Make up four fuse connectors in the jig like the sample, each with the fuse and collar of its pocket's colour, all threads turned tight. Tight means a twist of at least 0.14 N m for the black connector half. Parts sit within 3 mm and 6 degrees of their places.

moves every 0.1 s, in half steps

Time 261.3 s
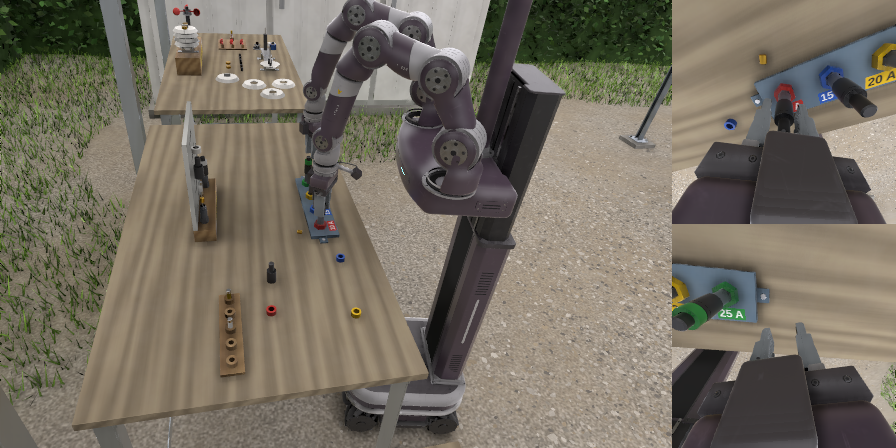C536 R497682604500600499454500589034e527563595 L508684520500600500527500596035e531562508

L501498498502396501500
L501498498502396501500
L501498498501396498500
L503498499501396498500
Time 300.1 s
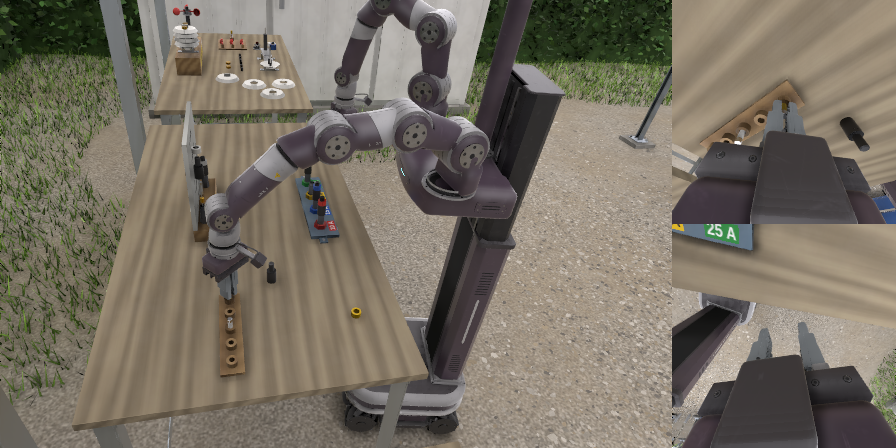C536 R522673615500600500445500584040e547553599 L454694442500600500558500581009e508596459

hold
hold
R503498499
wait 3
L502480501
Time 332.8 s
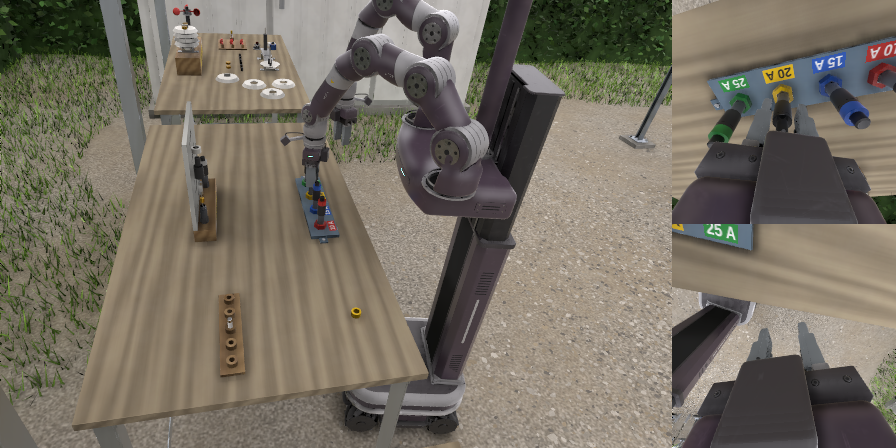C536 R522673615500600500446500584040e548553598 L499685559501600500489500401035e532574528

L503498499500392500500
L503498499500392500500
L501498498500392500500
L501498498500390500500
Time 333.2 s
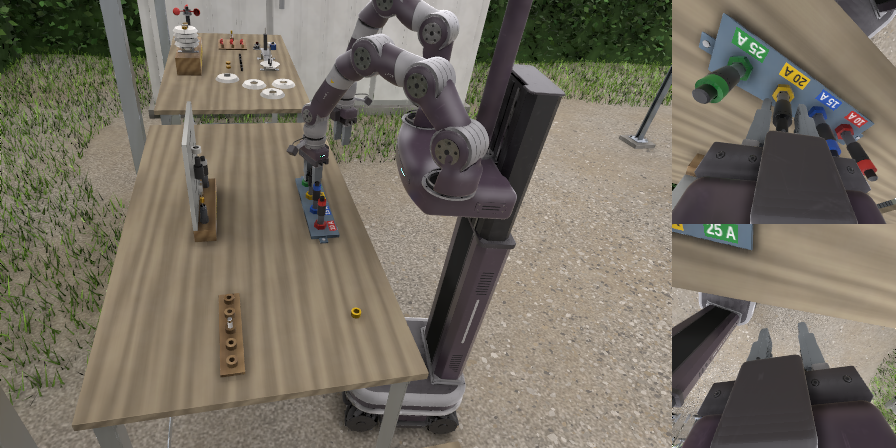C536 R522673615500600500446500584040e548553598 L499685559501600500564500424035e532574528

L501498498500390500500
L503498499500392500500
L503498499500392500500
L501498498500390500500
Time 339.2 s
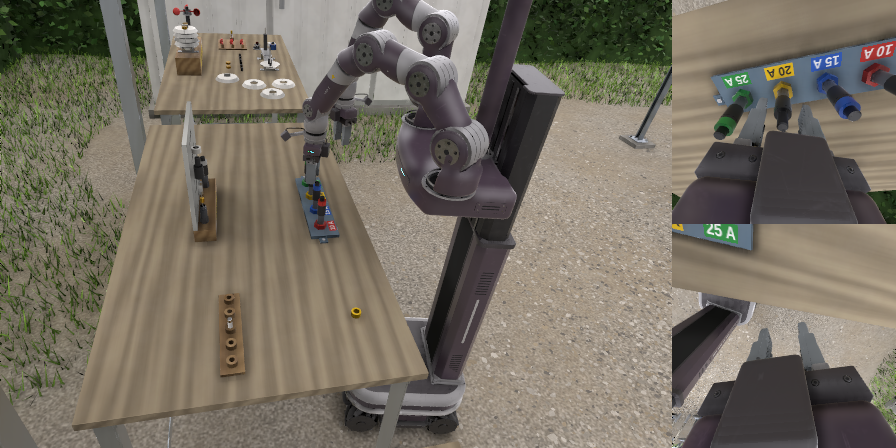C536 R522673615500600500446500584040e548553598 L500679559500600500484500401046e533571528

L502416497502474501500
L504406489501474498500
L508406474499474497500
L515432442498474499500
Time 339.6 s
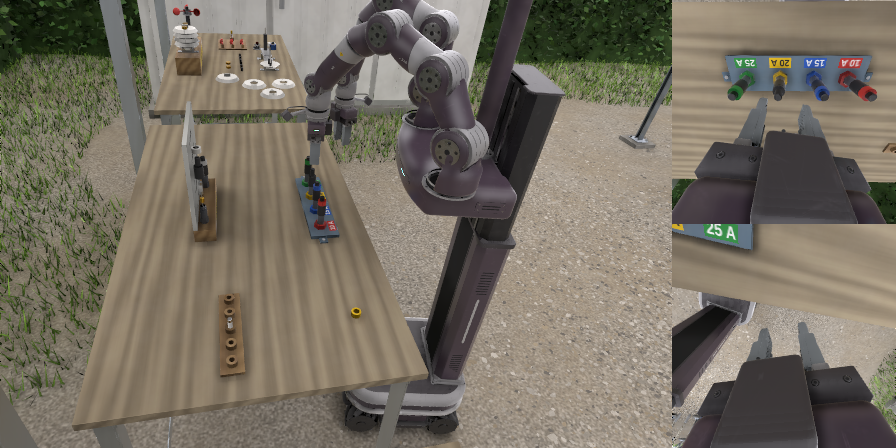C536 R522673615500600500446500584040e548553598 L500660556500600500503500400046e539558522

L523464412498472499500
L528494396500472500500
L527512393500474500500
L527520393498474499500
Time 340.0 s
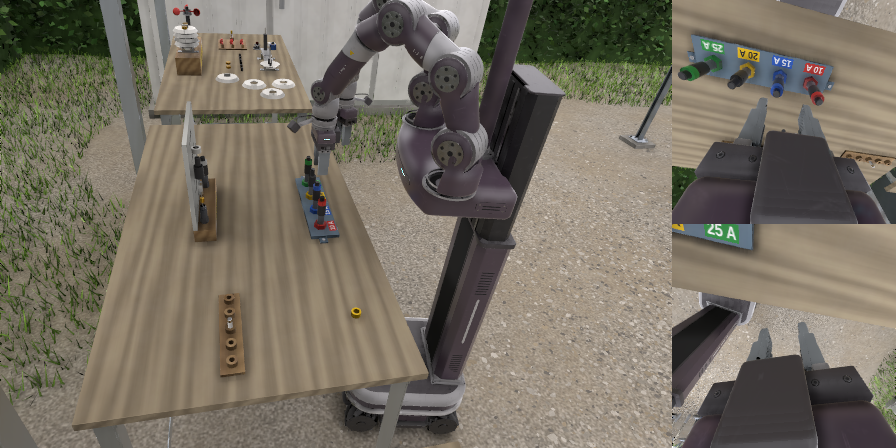C536 R522673615500600500446500584040e548553598 L506660534500600501523501403046e543550510

L527522393498472499500
L528524391498472499500
L530524392498474499500
L527524393498474499500
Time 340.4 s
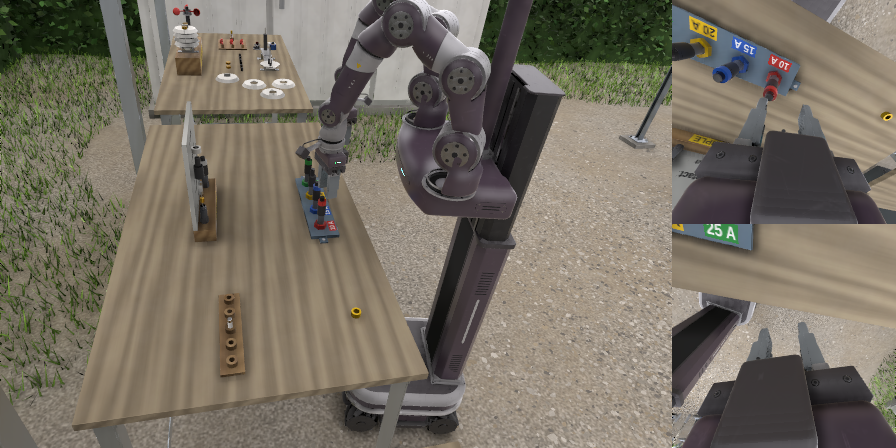C536 R522673615500600500446500584040e548553599 L511665512500600501542501409046e544547499

L527524393498474499500
L528524391497474501500
L528524391497472501500
L527524393497472501500
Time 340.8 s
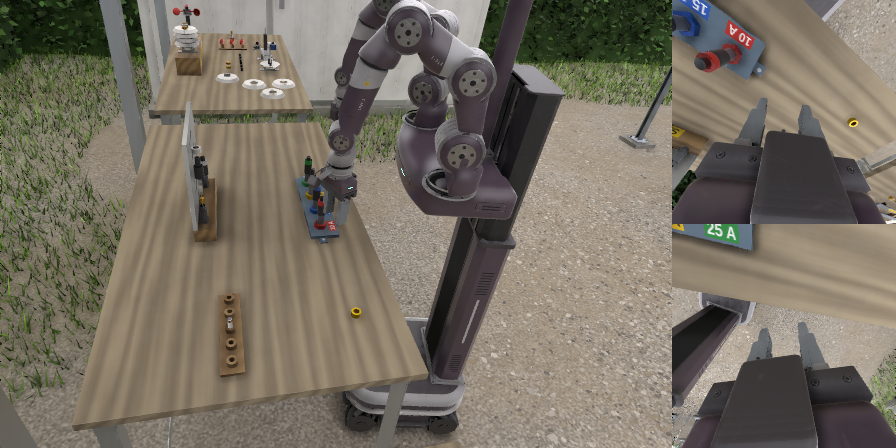C536 R522673615500600500446500584040e548553598 L516670490500600501560501420046e543548488

L527524393497474501500
L530524392498474499500
L530522392498472499500
L528522391497472501500
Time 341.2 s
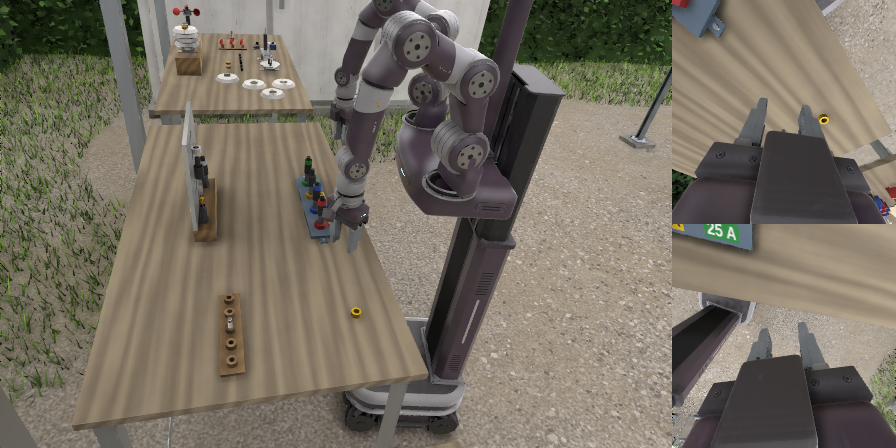C536 R522673615500600500446500584040e548553598 L522675468500600501574501433046e542550474

L528524391497474501500
L529528394497474501500
L529532397497474498500
L525536408497474498500
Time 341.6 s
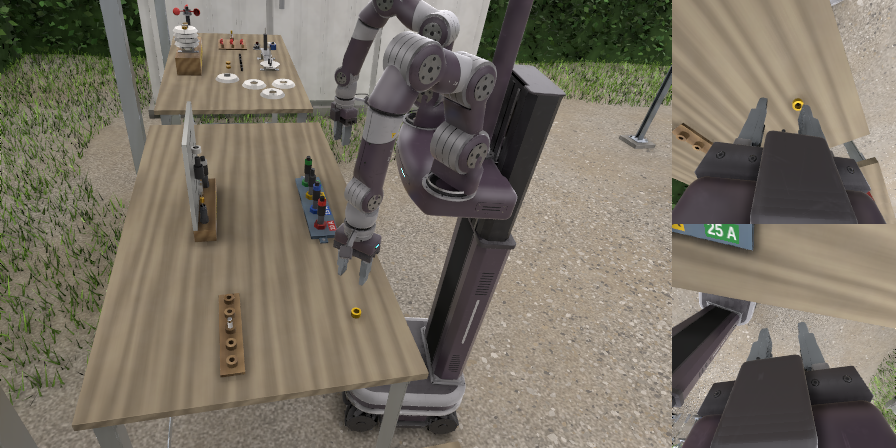C536 R522673615500600500446500584040e548553598 L527681446500600501586500449046e542555458

L521538424497472501500
L517538447497472501500
L511534469498474499500
L506524485498474499500
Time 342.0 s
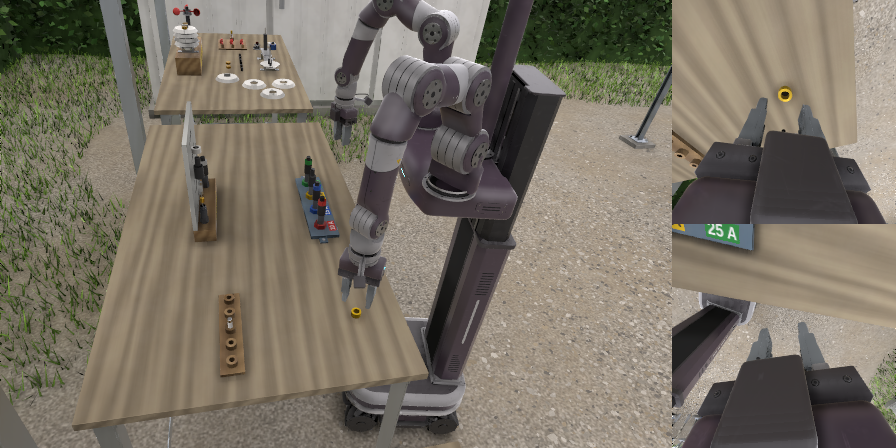C536 R522673614500600500446500584040e548553598 L530689436500600501594500467046e542563447

L503514495497476501500
L501506498499484502500
hold
hold
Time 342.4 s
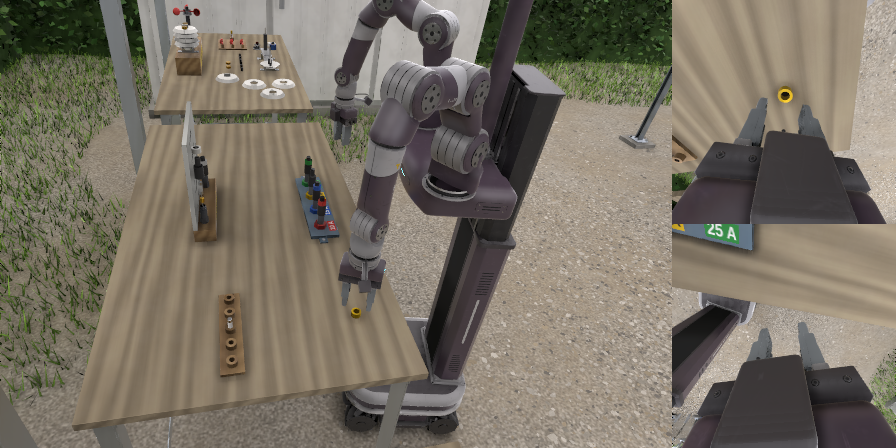C536 R522673614500600500446500584040e548553598 L530691436500600500597500476046e541565446

hold
hold
hold
L501500503
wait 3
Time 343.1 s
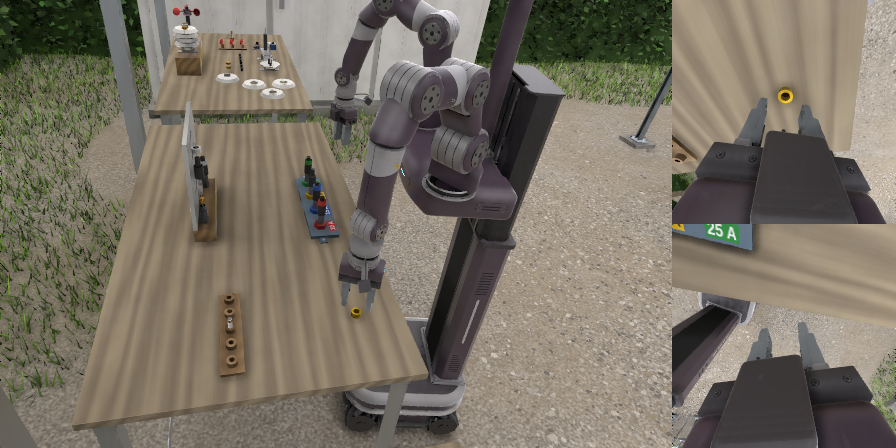C536 R522673614500600500446500584040e548553598 L530691436500600500597500476046e541565446

L503502506
L506510513
L506522513
L503532506
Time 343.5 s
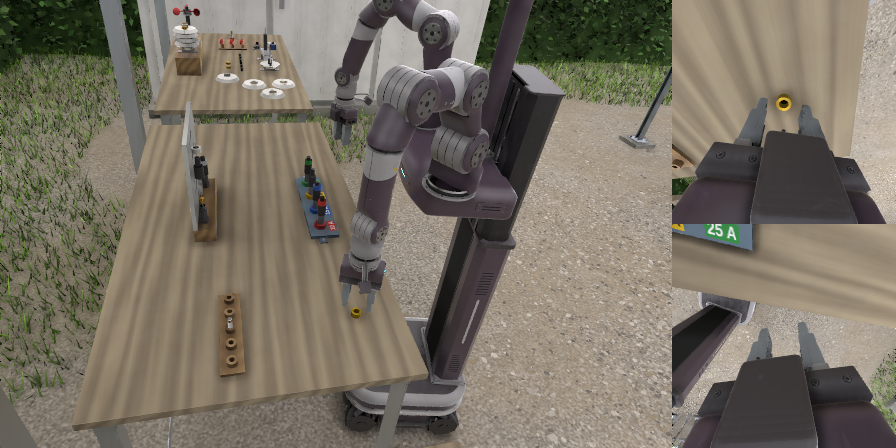C536 R522673615500600500446500584040e548553598 L530694438500600500597500476046e540567446

L501538503
L502536501
L502522501
hold
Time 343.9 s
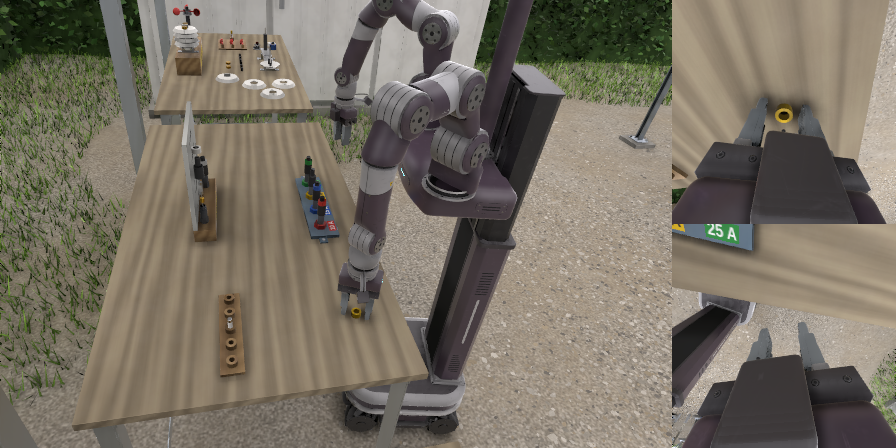C536 R522673614500600500446500584040e548553598 L530701439500600500597500476046e538574445

L502500501
hold
hold
L503498499500500500460
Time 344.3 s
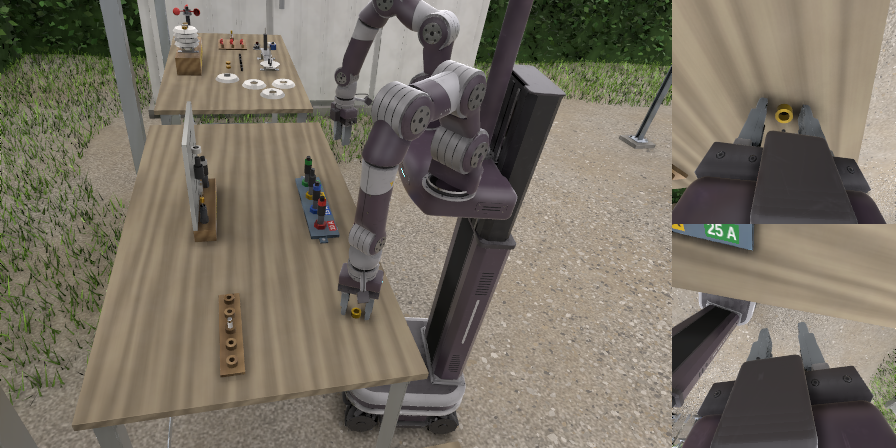C536 R522673614500600500446500584040e548553598 L530701438500600500597500476046e538574445

L503498499500500500460
L502498501500500500460
hold
L502496501
L502480501
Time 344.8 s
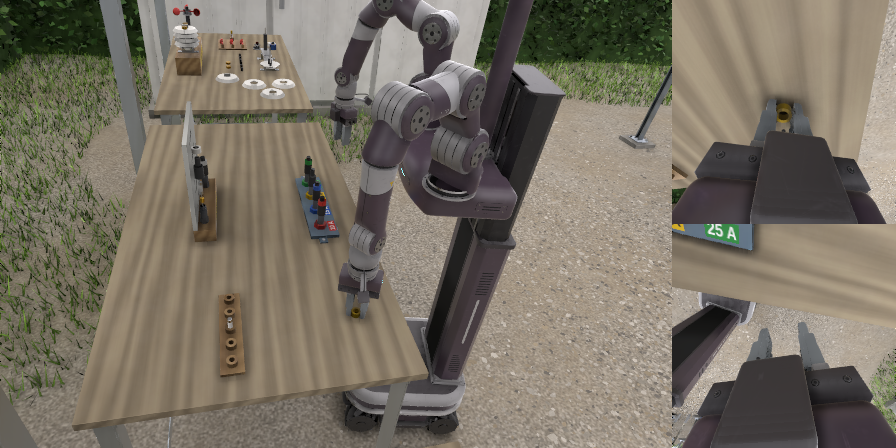C536 R522673614500600500446500584040e548553598 L530701439500600500597500476023e538574445

L501460503500498500500
L498438515500490500500
L495426532500480500500
L487432562501476498500
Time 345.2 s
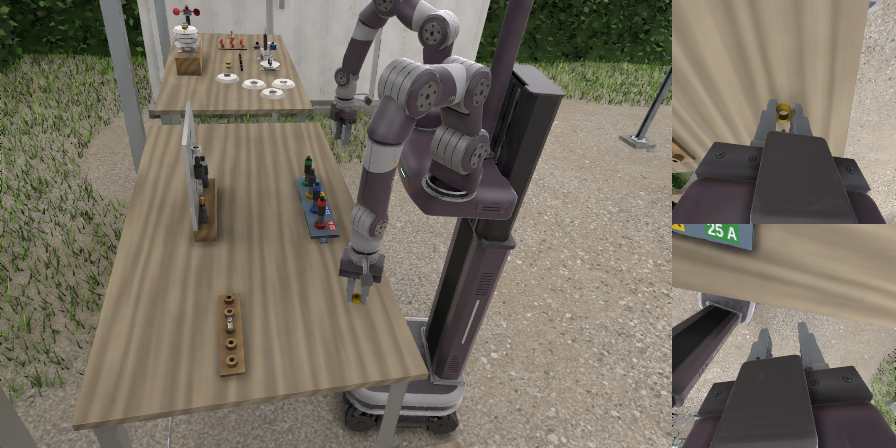C536 R522673614500600500446500584040e548553598 L530689442499600500599501484023e541563450

L479444589501476498500
L472458604500476500500
L474470610503476499500
L474478612504474500500
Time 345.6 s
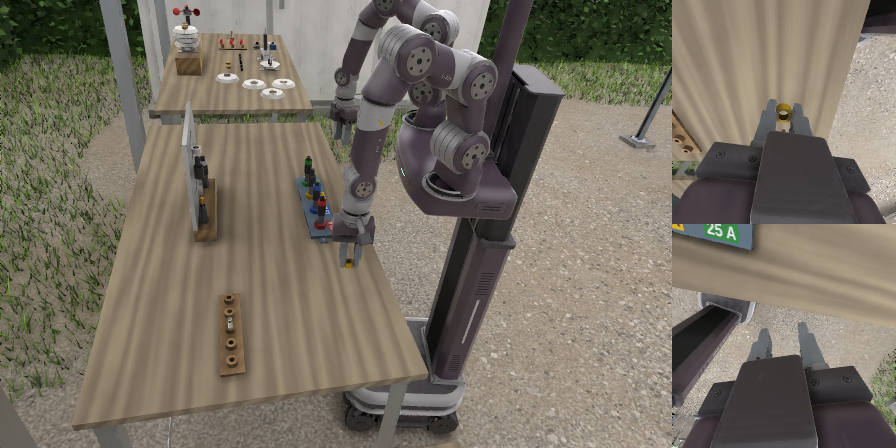C536 R522673615500600500446500584040e548553598 L524679462500600499600500502023e540554468

L473480614503474502500
L473480614503476499500
L473480614503476499500
L473480614504474500500
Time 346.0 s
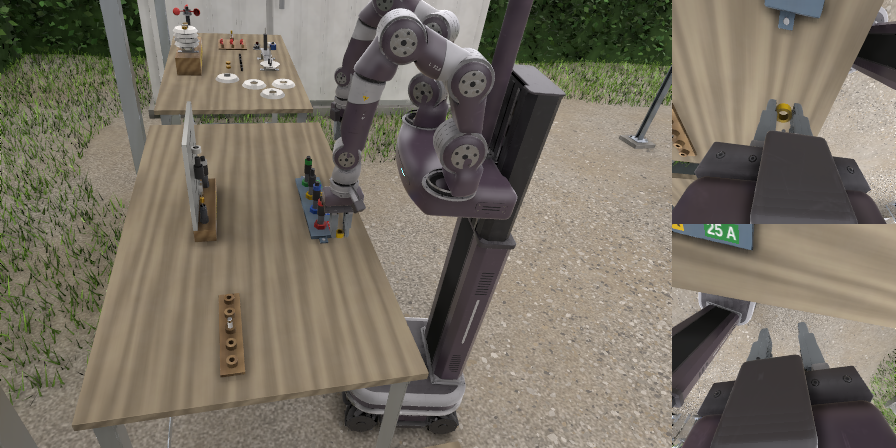C536 R522673615500600500446500584040e548553598 L518675485500600499598500520023e539551485

L474480612504474500500
L474480612503476499500
L473478611503476499500
L473480611503476499500
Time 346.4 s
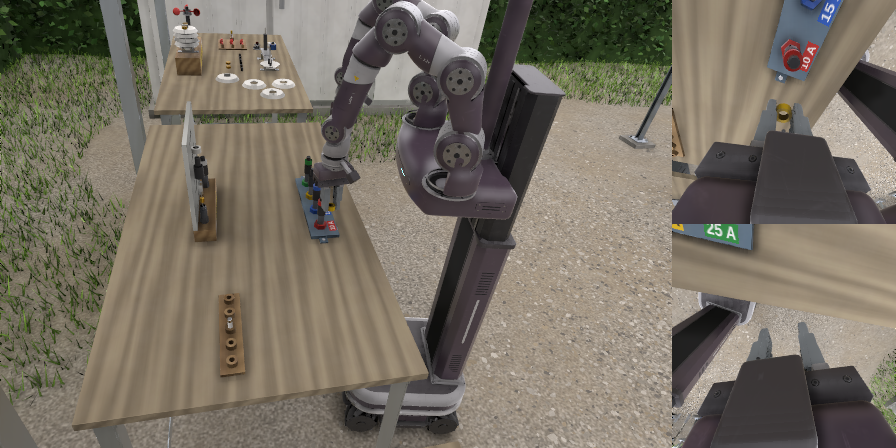C536 R522673615500600500446500584040e548553598 L512671509500600499593500538023e540550499

L474480612504474500500
L475480611503474502500
L474478610502476501500
L473480611503476499500
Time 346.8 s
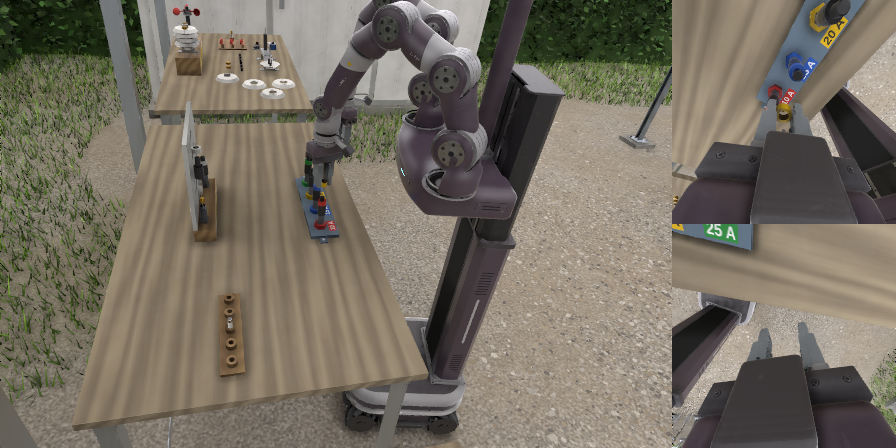C536 R522673615500600500446500584040e548553598 L505666535500600499583501556023e540553513

L474484610503474499500
L477492600502474501500
L480500587503476502500
L486510564504476500500
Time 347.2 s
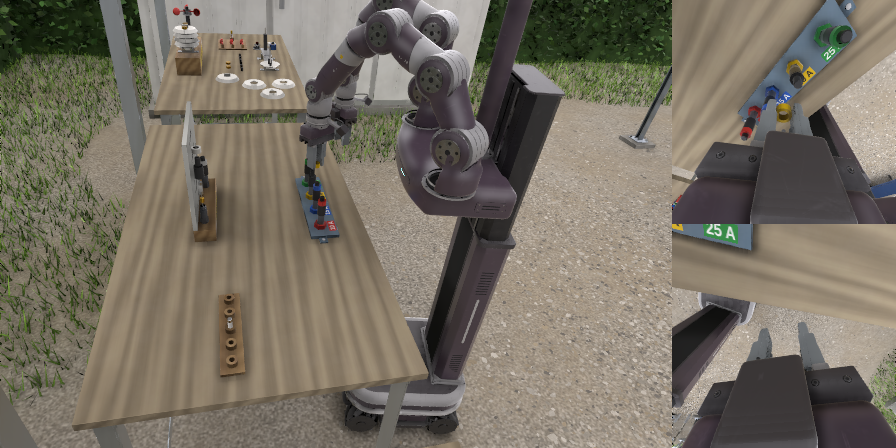C536 R522673615500600500446500584040e548553598 L501665553500600499573501569023e538558521

L493518540503476499500
L496518519502476501500
L499512506502476501500
L502506501
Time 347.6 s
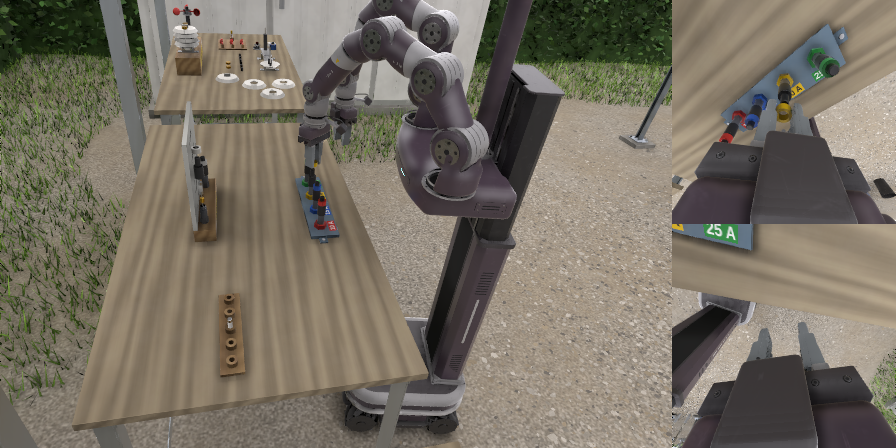C536 R522673615500600500446500584040e548553598 L499668559500600500558500582023e536563525

L503502499500494500500
hold
hold
hold
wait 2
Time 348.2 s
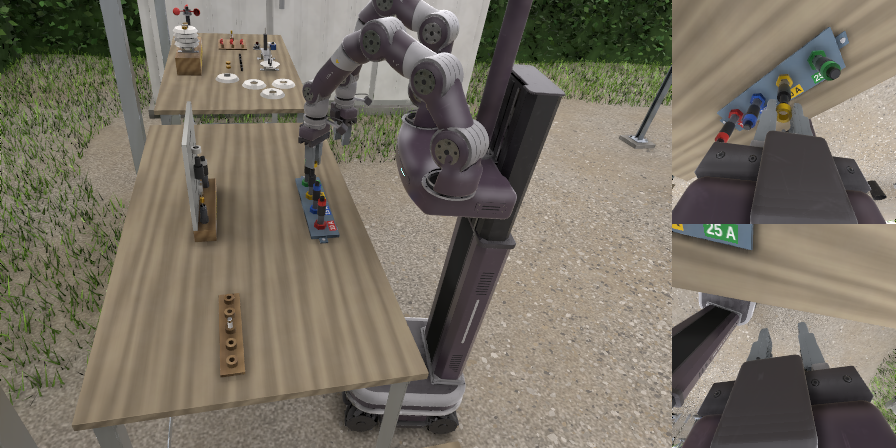C536 R522673615500600500446500584040e548553598 L499669559500600500557500582023e536563525

L503498495
hold
hold
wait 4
L503502499
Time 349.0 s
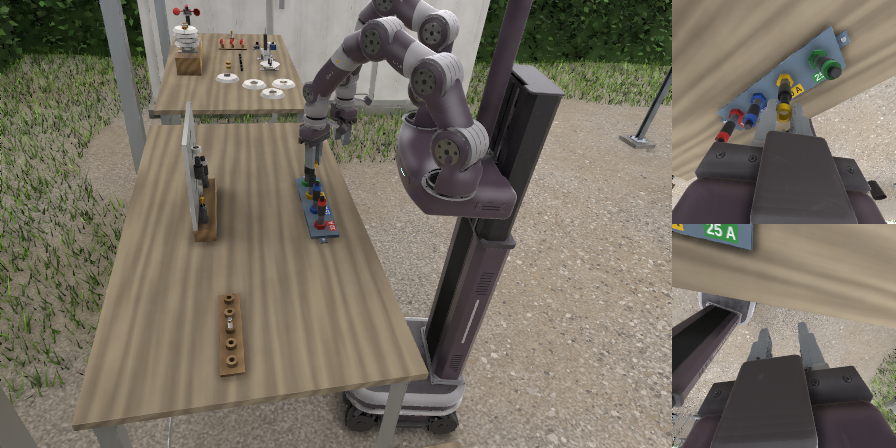C536 R522673615500600500446500584040e548553598 L499669559500600500557500582023e536563525

L502506501
L501508503
L499508502
L500514500
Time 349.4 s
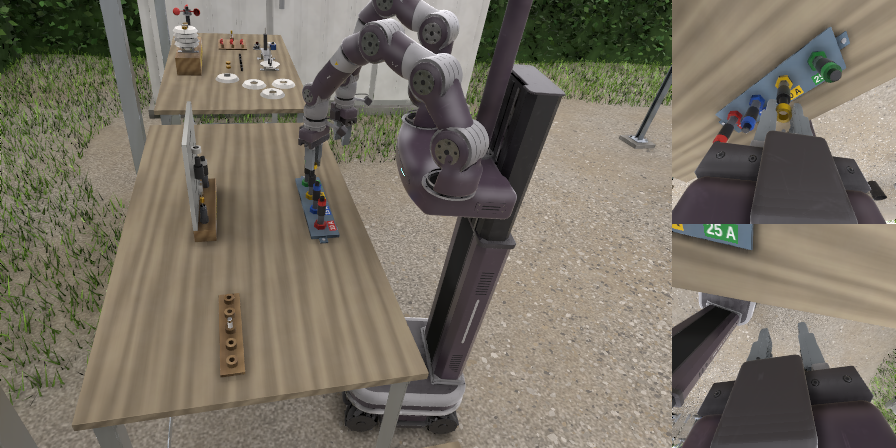C536 R522673615500600500446500584040e548553598 L499671560500600500557500582023e536565525

L501520498
L503522499
L501520498
L501520498
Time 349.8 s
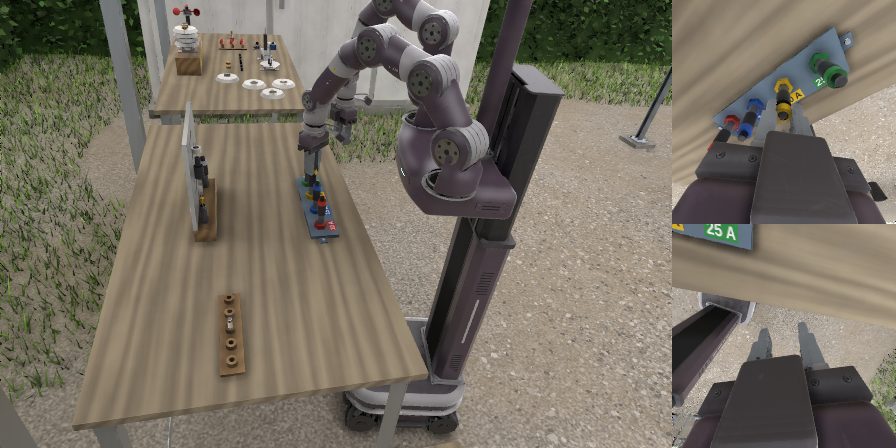C536 R522673615500600500446500584040e548553598 L499675560500600500557500582023e534568527

L501520498
L503512499
hold
hold
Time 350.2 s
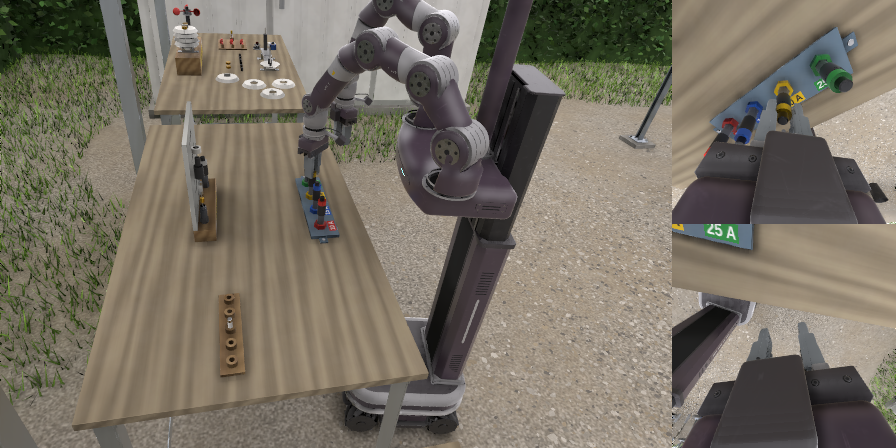C536 R522673615500600500446500584040e548553598 L499678560500600500557500582023e534569527

hold
L502502497500502500516
L502500497
L503484499
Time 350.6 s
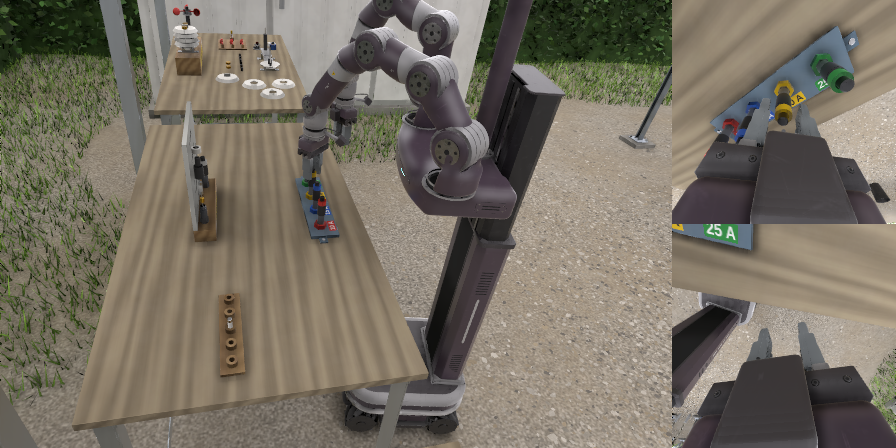C536 R522673615500600500446500584040e548553598 L499678560500600500558500582039e534570527

L503462499
L500438496
L495426488
L475438467
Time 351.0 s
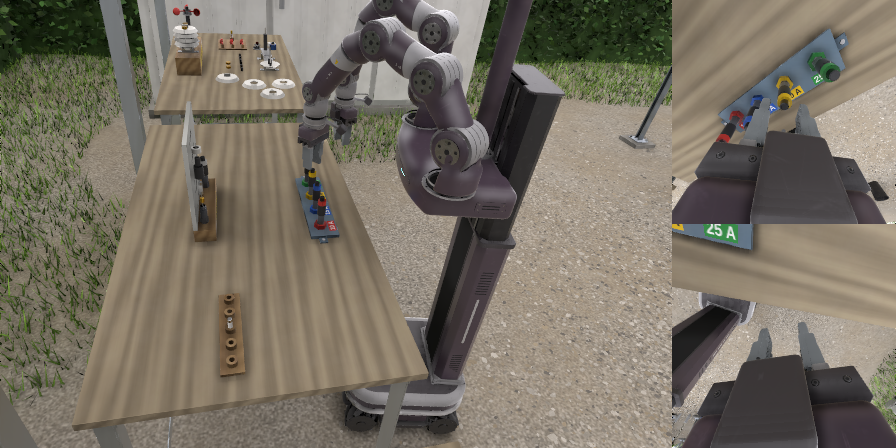C536 R522673615500600500446500584040e548553598 L498667559500600500558500582039e536562524

L452462442
L438490427
L436514424
L437528425
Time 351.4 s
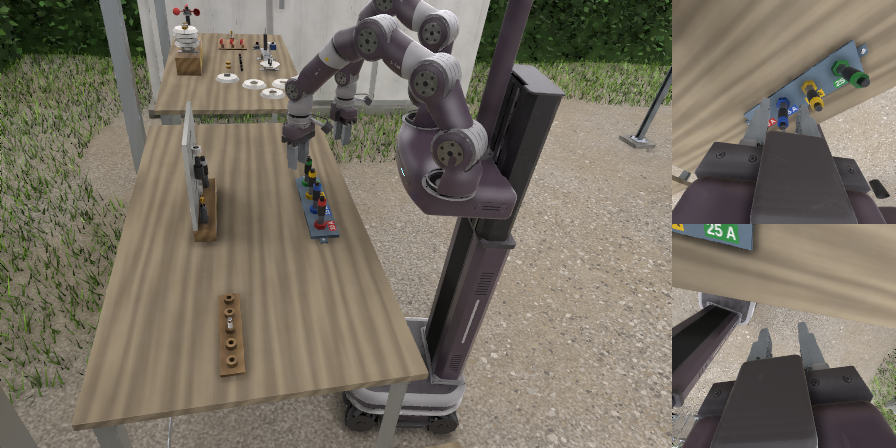C536 R522673615500600500446500584040e548553598 L486664545500600500558500582039e531561516

L440534428
L449534436
L457530447
L471526462
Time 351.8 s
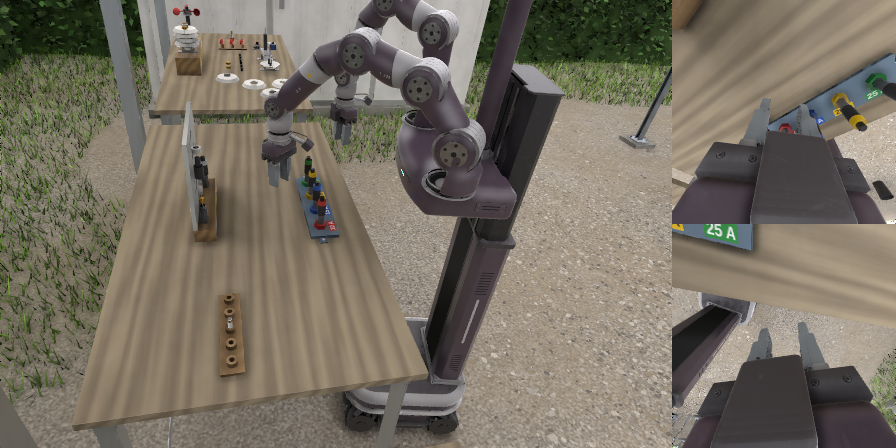C536 R522673615500600500446500584040e548553598 L474671532501600500558499582039e522568510

L483520477
L493512489
L500506496
hold
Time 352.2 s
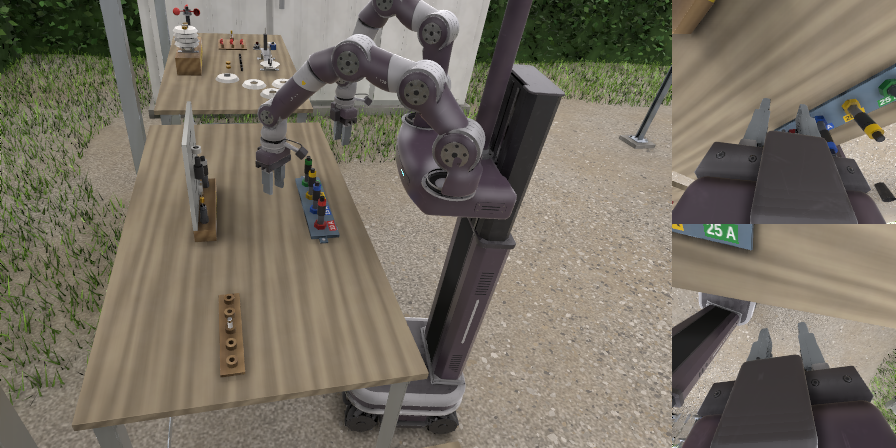C536 R522673615500600500446500584040e548553598 L472674529500600500558500582039e520570509

hold
hold
hold
hold
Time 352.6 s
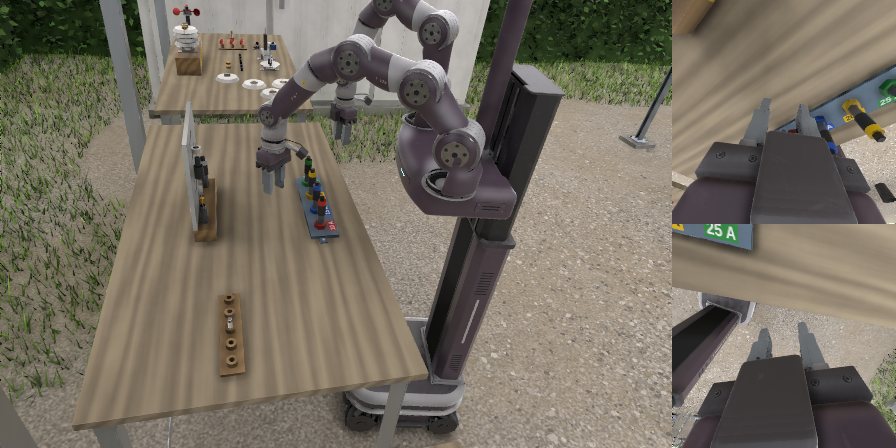C536 R522673615500600500446500584040e548553598 L472674529500600500558500582039e520570509

hold
hold
L501498498
hold
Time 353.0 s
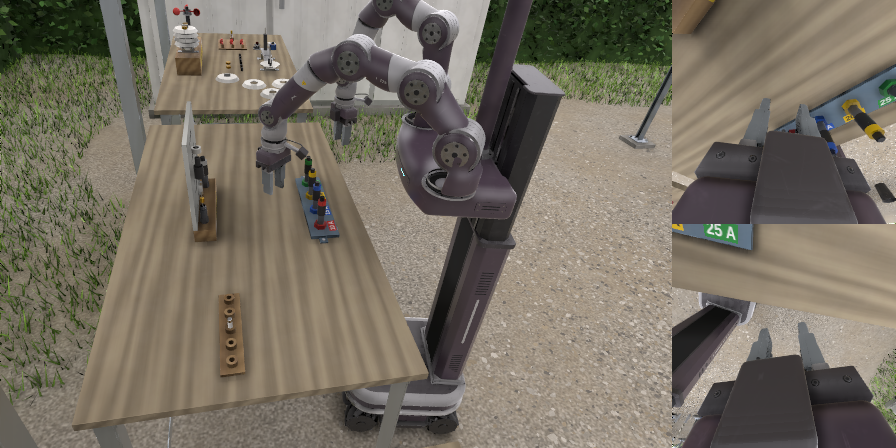C536 R522673615500600500446500584040e548553598 L472674529500600500558500582039e520570509

done
